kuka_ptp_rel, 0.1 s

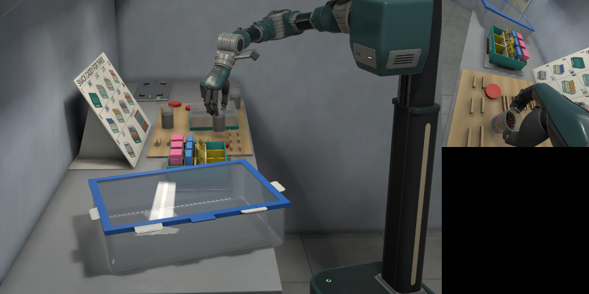R joints 61 67 -70 112 75 -51 2, 508 -187 102, 0 0 -100, 74 67 0, 38, tips 15 18 125, 23 70 125, 6 71 126, -10 40 62, -21 39 56. Torso joints 684. Base. Camera 1013 1654 644, -25 -91 -33, -96 27 -2

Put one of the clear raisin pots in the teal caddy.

PTP_REL {A1 1.52, A2 -3.59, A3 0.20, A4 -1.06, A5 -0.24, A6 -2.57, A7 0.70}
GRIP(22.8)
SET_thumb({thumb_x 0.9, thumb_y 1.2, thumb_z -1.0})
SET_ring({ring_x 0.1, ring_y -0.1, ring_z -1.6})
